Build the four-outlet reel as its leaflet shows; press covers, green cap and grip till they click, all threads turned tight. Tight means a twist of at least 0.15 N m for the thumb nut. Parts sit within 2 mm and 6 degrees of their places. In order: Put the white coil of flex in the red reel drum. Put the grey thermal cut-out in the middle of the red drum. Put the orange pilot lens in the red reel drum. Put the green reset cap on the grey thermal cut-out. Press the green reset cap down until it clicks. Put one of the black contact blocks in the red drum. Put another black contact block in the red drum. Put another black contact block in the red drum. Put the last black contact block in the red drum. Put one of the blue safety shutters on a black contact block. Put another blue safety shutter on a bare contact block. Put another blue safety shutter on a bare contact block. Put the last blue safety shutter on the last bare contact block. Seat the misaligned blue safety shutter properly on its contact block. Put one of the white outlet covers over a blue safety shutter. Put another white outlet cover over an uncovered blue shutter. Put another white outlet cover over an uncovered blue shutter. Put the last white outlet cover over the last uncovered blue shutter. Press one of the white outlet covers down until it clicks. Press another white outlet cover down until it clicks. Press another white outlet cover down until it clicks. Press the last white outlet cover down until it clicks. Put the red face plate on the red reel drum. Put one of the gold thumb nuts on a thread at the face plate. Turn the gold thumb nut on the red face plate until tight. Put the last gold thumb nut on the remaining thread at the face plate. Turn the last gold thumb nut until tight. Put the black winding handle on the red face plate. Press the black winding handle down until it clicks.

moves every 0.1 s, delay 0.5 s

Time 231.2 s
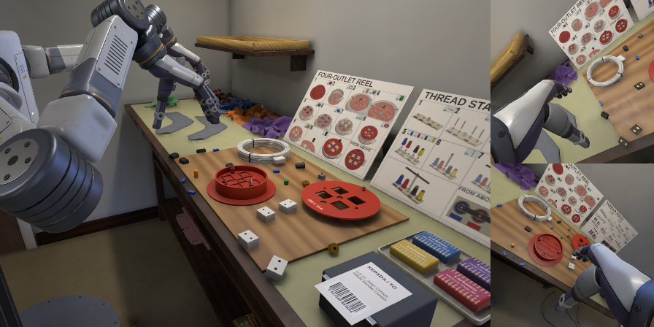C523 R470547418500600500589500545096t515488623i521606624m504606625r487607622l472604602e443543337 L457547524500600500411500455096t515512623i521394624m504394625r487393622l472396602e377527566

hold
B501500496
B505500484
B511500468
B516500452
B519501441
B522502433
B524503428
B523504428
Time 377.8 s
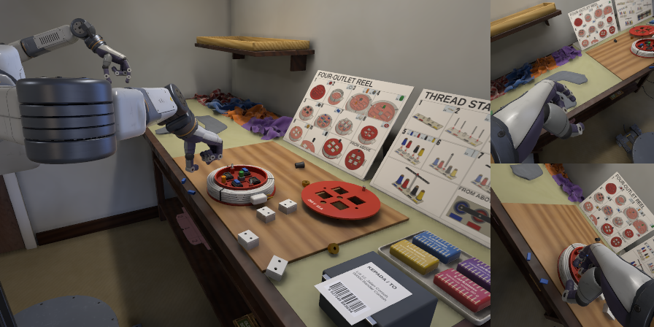C523 R474588446503600502567496575018t517524606i517570608m507543574r490541566l479539560e451526345 L382550567510593464405498469027t515486624i521423625m506466576r491468567l480466561e277530563

R493503497500521501500
R494504498500521501500
R495504498500521500500
R495505498499521500500e513495525
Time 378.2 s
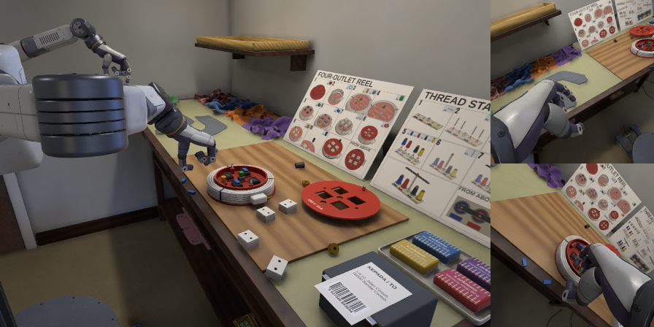C523 R471588445504600502585496552018t517524606i517570608m507543574r490541566l479539560e454525349 L382550567510593464405498469027t515486624i521423625m506466576r491468567l480466561e277530563

R495505498499521500500e512495527
R496505498500521500500e510497528
R496506498500521500500
R496506498500521500500
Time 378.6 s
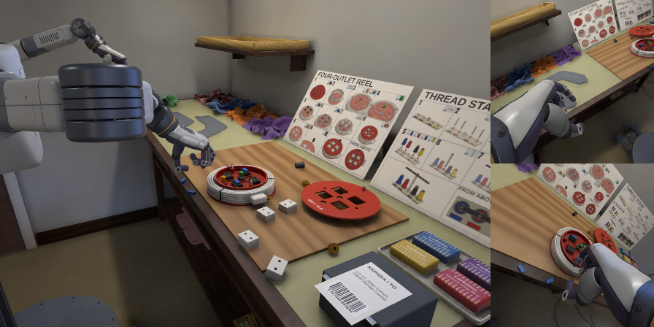C523 R469589444503600501596496526018t517524606i517570608m507543574r490541566l479539560e458524357 L382550567510593464405498469027t515486624i521423625m506466576r491468567l480466561e277530563

R495507498500521500500
R495508499500521500500
R496508499499521500500
R496508498499521501500e506503521
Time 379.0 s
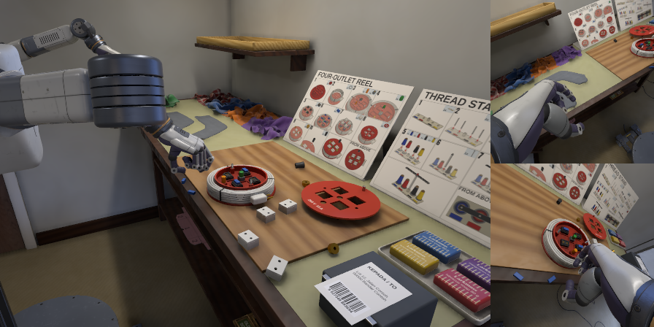C523 R467591443504600500600496498018t517524606i517570608m507543574r490541566l479539560e463523367 L382550567510593464405498469027t515486624i521423625m506466576r491468567l480466561e277530563

R496507498500521500500e504502522
R496507498500521500500e503496522
R496507498500520500500e502495521
R497504499500513500500
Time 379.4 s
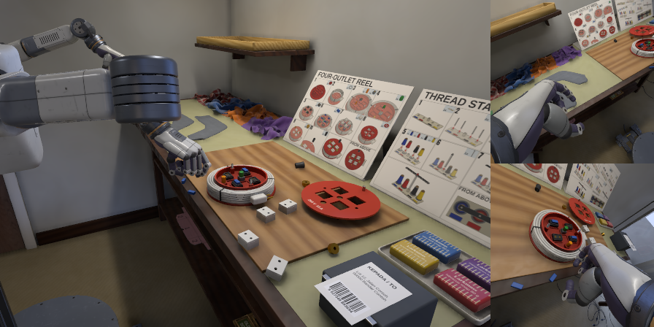C523 R465594442504600499595496470018t517524606i517570608m507543574r490541566l479539560e466525376 L382550567510593464405498469027t515486624i521423625m506466576r491468567l480466561e277530563

R499502500500506500500
R500500500
hold
hold
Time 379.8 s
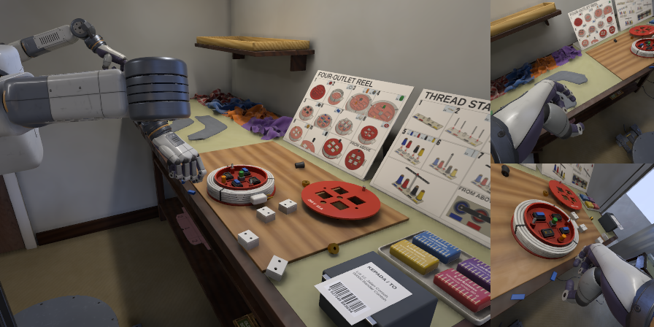C523 R464597442503600498583496445018t517524606i517570608m507543574r490541566l479539560e467524384 L382550567510593464405498469027t515486624i521423625m506466576r491468567l480466561e277530563

hold
hold
hold
R500499500
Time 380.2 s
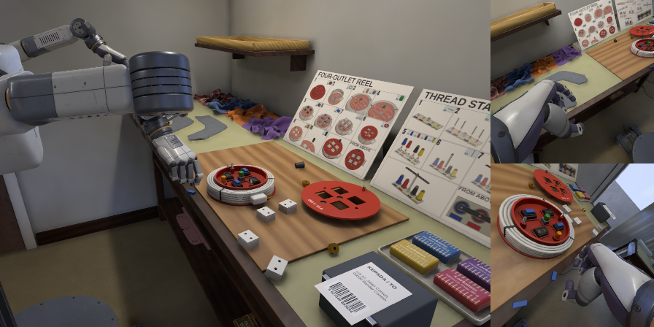C523 R463598441503600498578496438018t517524606i517570608m507543574r490541566l479539560e468524386 L382550567510593464405498469027t515486624i521423625m506466576r491468567l480466561e277530563

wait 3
R501504503503496498500
R502509506506492497500
R503513508509489495500
R504514508509489494500
R503514508509489494500
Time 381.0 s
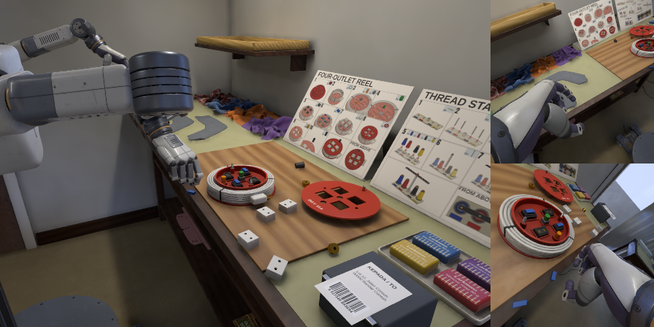C523 R463597441503600498578496438018t517524606i517570608m507543574r490541566l479539560e467524385 L382550567510593464405498469027t515486624i521423625m506466576r491468567l480466561e277530563

R503513508509490495500
R501513505506493497500
R501513502
hold
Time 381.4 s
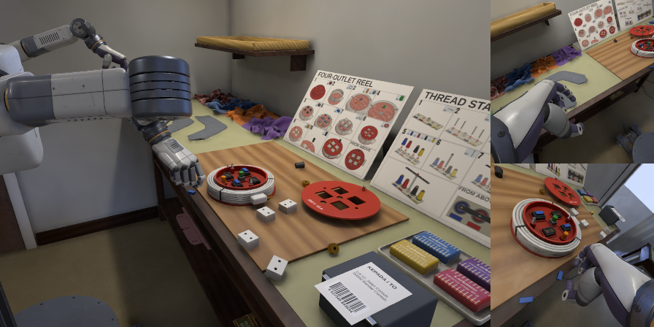C523 R464601445508599508585497447018t517524606i517570608m507543574r490541566l479539560e467526383 L382550567510593464405498469027t515486624i521423625m506466576r491468567l480466561e277530563

hold
R500502501
hold
hold
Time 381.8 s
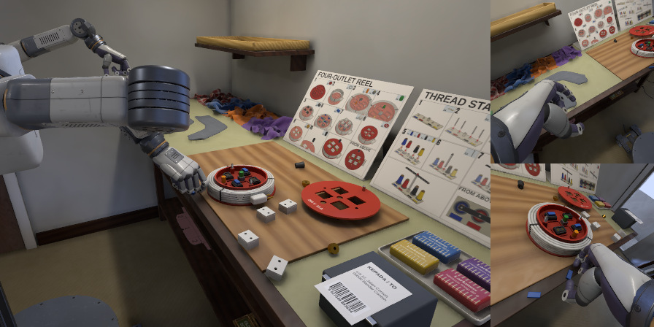C523 R465607447512598517590497456018t517524606i517570608m507543574r490541566l479539560e467530380 L382550567510593464405498469027t515486624i521423625m506466576r491468567l480466561e277530563

Rt501505500i501496501
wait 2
Rt500502500i500495500
Rt500501500i500495500
Rt499497500
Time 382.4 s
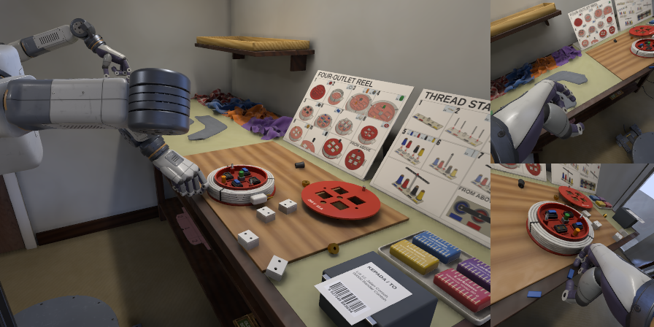C523 R465607447513598517590496456017t517524607i517570607m507543574r490541566l479539560e467530381 L382550567510593464405498469027t515486624i521423625m506466576r491468567l480466561e277530563

Ri501495500
Ri501495500
Rt500498500i501495500
Ri500495500
Ri500495500
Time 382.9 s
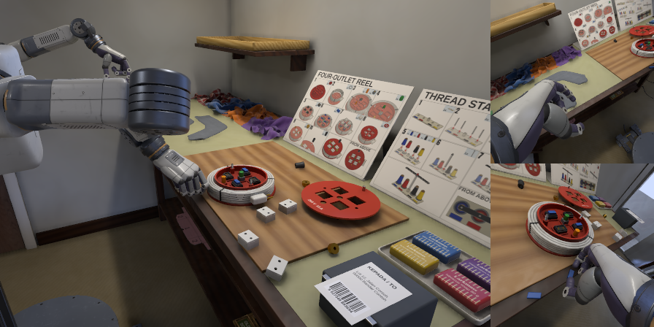C523 R466607447513598517589496455012t517528607i517567608m507543574r490541566l479539560e467530381 L382550567510593464405498469027t515486624i521423625m506466576r491468567l480466561e277530563

Ri500494500
hold
Ri501494499
Ri501494499
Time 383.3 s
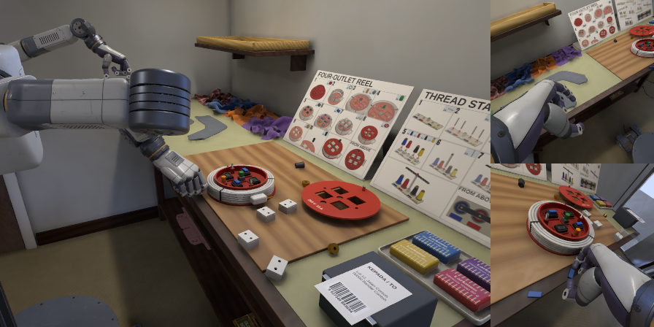C523 R465607447512598517590497456012t517525606i518562608m507543574r490541566l479539560e467531381 L382550567510593464405498469027t515486624i521423625m506466576r491468567l480466561e277530563

Rt500501500i500499499
Rt500504499i500498498m499500499r500500499l500500499
Rt500505498i500497497m500500497r500500497l501500497
R500496500i501496498
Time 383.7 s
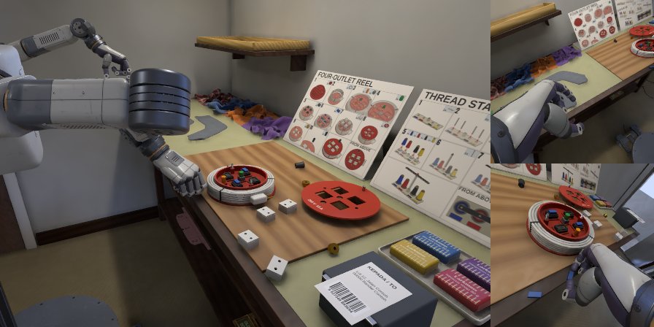C523 R465607447512598517590497456010t517525607i518557609m507543574r490541566l479539560e467530381 L382550567510593464405498469027t515486624i521423625m506466576r491468567l480466561e277530563

R501488500m500500497r500500497e499489499
R501475500m500500497r500500497l500500497
R501461500t500502499i501494497m500500497
R507458500500503500500m500500497r500500497
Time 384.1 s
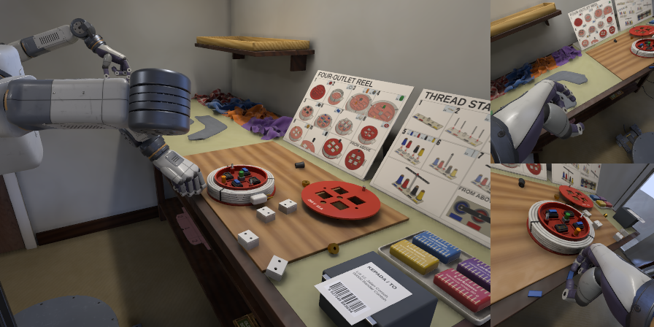C523 R465607447512598517590497456009t517526607i518557608m506544573r490541565l479539559e467530381 L382550567510593464405498469027t515486624i521423625m506466576r491468567l480466561e277530563

R518464500500508500500m500500497r500500497l500501498
R531477500500514500500e498489498
R541489500500518500500m500501497r499501498e500495503
R547497500500521500500e502499508
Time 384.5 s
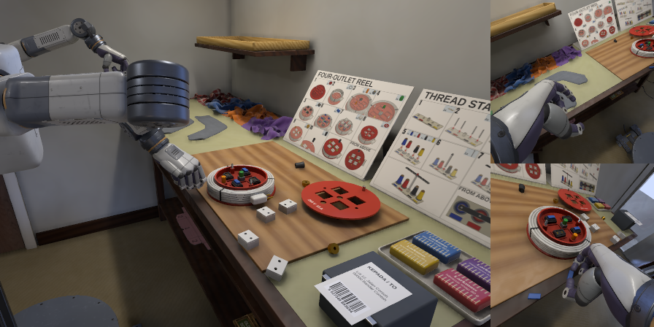C523 R466599447512598517590497456009t517527607i519558609m507544569r490540561l479539555e467525379 L382550567510593464405498469027t515486624i521423625m506466576r491468567l480466561e277530563

R548501501500521500500r499501499l500501499e503502512
R547500501500521499500e503501516
R547500501500521499500e503501518
R546501501500521500500
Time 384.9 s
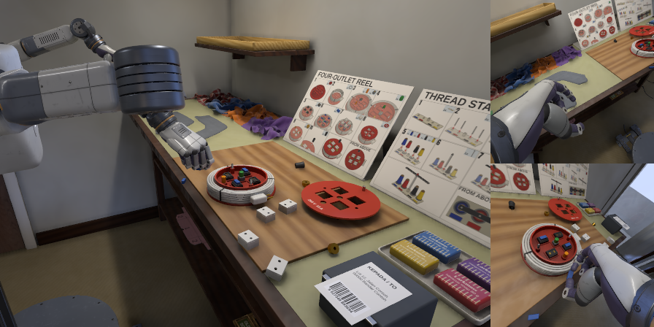C523 R476588447514598515581497442009t518527607i518558609m507544566r490541558l479540553e465521377 L382550567510593464405498469027t515486624i521423625m506466576r491468567l480466561e277530563

R542504500500519500500
R532509500500515500500
R518516500
R507516500
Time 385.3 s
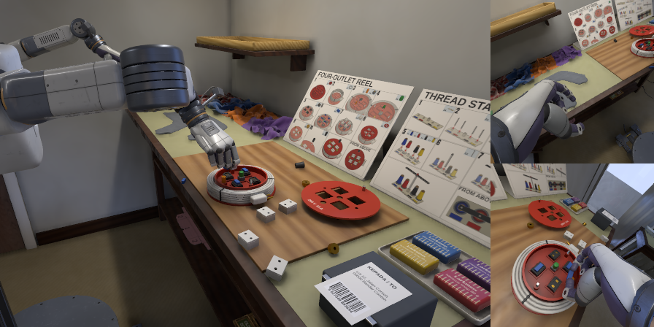C523 R495588447518598510562497421009t518527607i518558609m507545564r490541557l478541552e467521383 L382550567510593464405498469027t515486624i521423625m506466576r491468567l480466561e277530563

R502510500500500499500
hold
hold
hold
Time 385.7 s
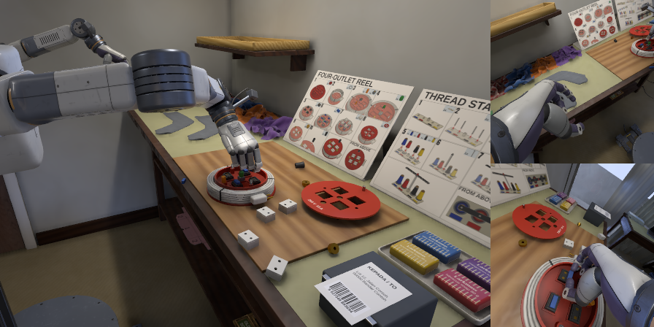C523 R508592447519598507545497410009t518527607i518558609m507545564r490541557l478541552e468524390 L382550568510593464405498469027t515486624i521423625m506466576r491468567l480466561e277530563

hold
R500500500500500508500
R501500500500499515500
R502501500500499520500
R502501500500499519500
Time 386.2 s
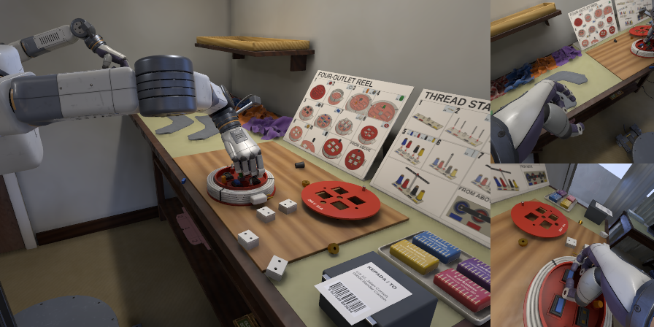C523 R508594447520598507544497410009t518527607i518558609m507545564r490541557l478541552e468526390 L382550567510593464405498469027t515486624i521423625m506466576r491468567l480466561e277530563

R501502500500500513500
R500502500
R500502500
R501501500
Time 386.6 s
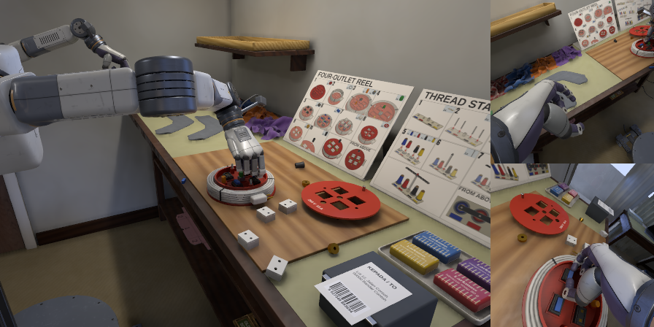C523 R508594447504600507545504411009t518527607i518558609m507545564r490541557l478541552e468526391 L382550567510593464405498469027t515486624i521423625m506466576r491468567l480466561e277530563

R502501499
R503501499499500499500t499502497r500501500
R502501499500500494500e500497499
R499501500500500489500
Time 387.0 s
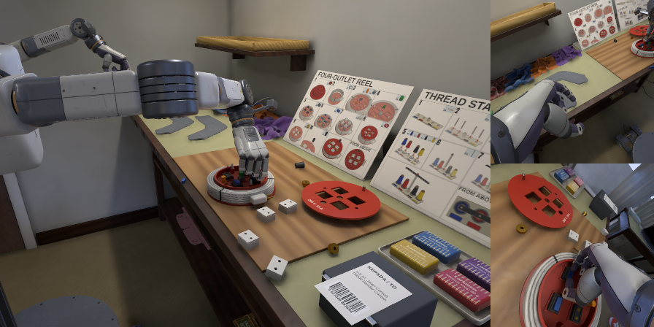C523 R508595447493599507544509411009t518527607i518558609m507545564r490541557l478541552e468527392 L382550567510593464405498469027t515486624i521423625m506466576r491468567l480466561e277530563

R497501500500500486500
R497501500500500486500
R497501500500500486500
R497501500500500488500
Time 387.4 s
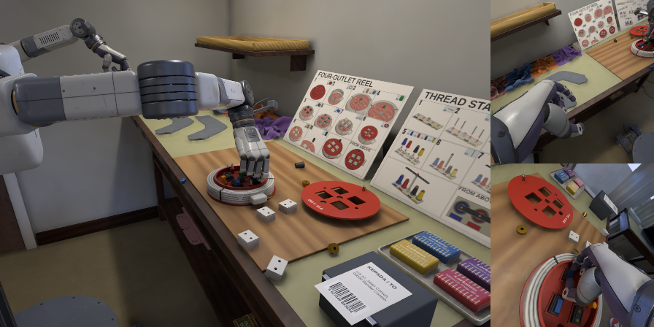C523 R509595447495600506545508411009t517527606i518558609m507545564r490542557l478541552e468527392 L382550567510593464405498469027t515486624i521423625m506466576r491468567l480466561e277530563

R498501500500500493500
R499501500500500497500
hold
hold
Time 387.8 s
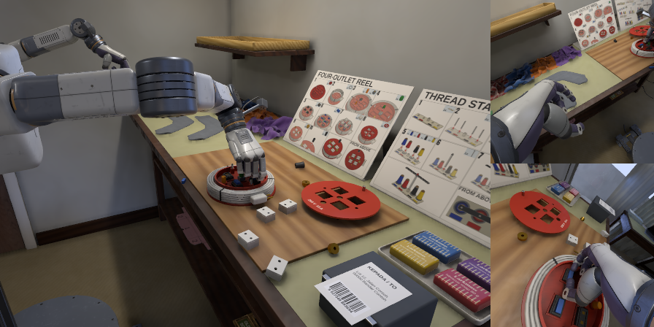C523 R508596447514599506545499411009t517527606i518558609m507545564r490542558l478541552e468526390 L382550567510593464405498469027t515486624i521423625m506466576r491468567l480466561e277530563

hold
Rt500501500i501497499
Rt500500501i500499500
Rt500498500i500502500
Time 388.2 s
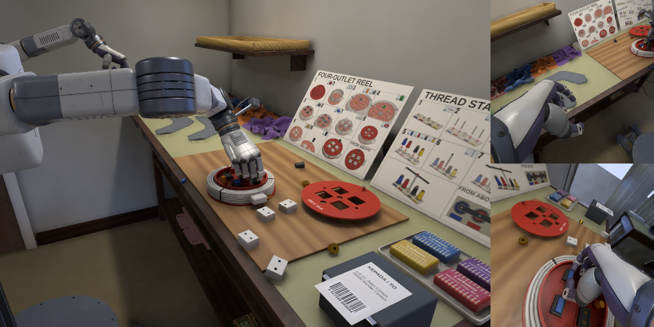C523 R508596447521598506545496411009t517527606i518558609m507545564r490542558l478541552e468526390 L382550567510593464405498469027t515486624i521423625m506466576r491468567l480466561e277530563

Rt499495501i499504500
hold
Rt500499500i499508500m500499502r500500502l500500502
Rt500504499i499506499m500499505r500500503l500500503
Rt501505499i500504499m500499507r500500504l500499503
R500495500m500500506r500500504l500500503
